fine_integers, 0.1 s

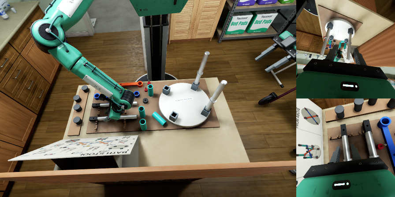R 543 -346 56, -3 -66 -75, -100 4 1, 35. L 507 390 315, 9 -64 -76, 99 14 0, 56. Base. Camera 916 -107 766, -54 0 -84, 8 100 -5
54322,-34606,5567,17571,-18293,6569,3515,50661,38962,31455,16741,19186,-6106,5588,0,0,0

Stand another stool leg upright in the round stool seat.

54294,-34584,3607,17588,-18296,6570,3515,50666,38965,31450,16742,19186,-6108,5588,6,5,2
